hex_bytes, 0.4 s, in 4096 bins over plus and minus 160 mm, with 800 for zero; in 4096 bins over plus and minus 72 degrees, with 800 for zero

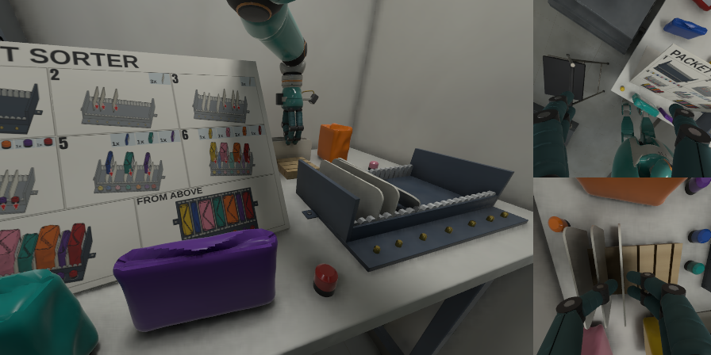R 74 119 567, 2 100 -1, 27 -2 -96, 12, tips 0 -15 145, 12 14 147, -12 14 147. L -404 -152 73, 0 100 0, 71 0 71, 126, tips 0 75 145, 12 -74 147, -12 -74 147. Base. Head -45 24. Camera 205, 0 41 91, 100 0 0

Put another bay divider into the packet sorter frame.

7FF80183B800800800F308008377FF8007C68028007CE7FF800800800800800800000800800800800800800800800800800800800800800
